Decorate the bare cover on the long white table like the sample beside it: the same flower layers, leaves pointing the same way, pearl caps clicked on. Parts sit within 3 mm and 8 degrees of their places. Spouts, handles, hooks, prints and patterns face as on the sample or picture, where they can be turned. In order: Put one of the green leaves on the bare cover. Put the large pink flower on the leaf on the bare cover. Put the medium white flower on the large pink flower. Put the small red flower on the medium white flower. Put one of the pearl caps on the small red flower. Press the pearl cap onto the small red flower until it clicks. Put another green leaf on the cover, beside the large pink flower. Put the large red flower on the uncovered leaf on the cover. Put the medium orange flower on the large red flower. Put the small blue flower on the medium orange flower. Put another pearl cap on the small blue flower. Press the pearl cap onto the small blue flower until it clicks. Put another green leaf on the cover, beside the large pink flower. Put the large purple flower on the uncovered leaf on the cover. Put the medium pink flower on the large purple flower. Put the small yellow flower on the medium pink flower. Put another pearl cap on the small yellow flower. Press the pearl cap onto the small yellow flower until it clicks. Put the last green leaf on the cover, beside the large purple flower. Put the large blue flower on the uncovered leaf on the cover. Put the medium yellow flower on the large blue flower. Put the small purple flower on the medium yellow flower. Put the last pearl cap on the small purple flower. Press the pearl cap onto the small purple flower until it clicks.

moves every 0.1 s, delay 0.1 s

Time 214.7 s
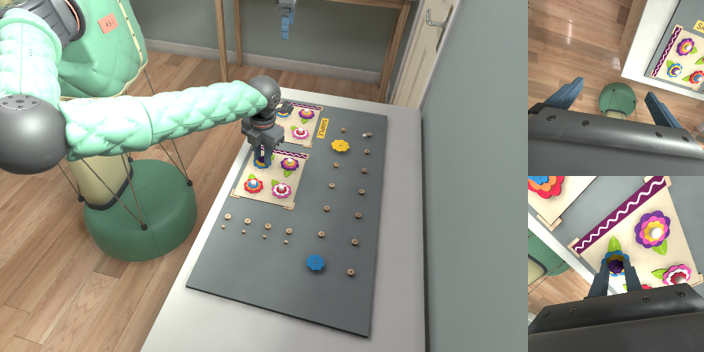C546 R499684432500600500578500437027e409591350 L520641544500600500479500402110e490600665

hold
hold
hold
R500495500
R500492500
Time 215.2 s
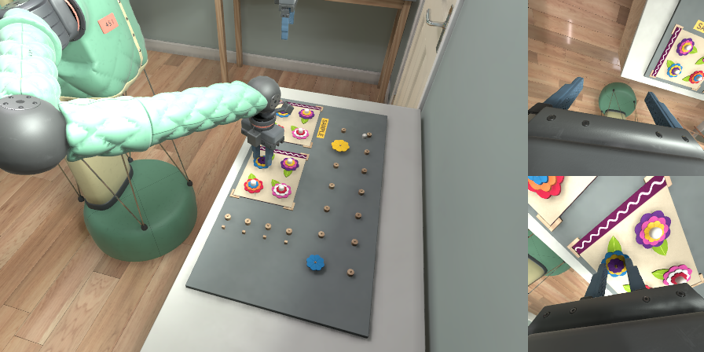C546 R499683432500600500578500437033e409591350 L520641544500600500479500402110e490600665

R499488501e506494504
R500487501
R506487503499502500500
R514490506499504500489
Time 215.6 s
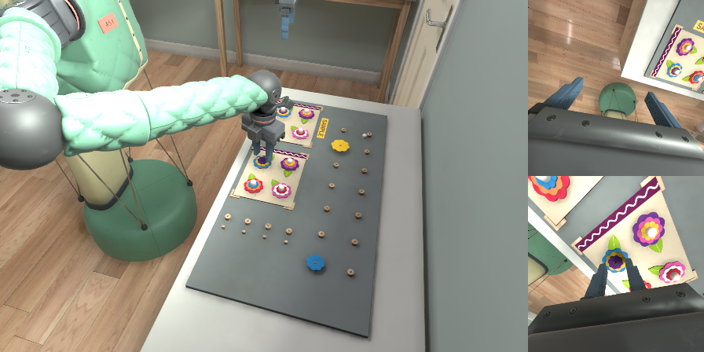C546 R500679432500600500577500436033e409589351 L520641544500600500479500402110e490599665

R527493512500506500500
R538497515500508500500
R547499518500508500500e547500528
R551499520500508500500e549499532
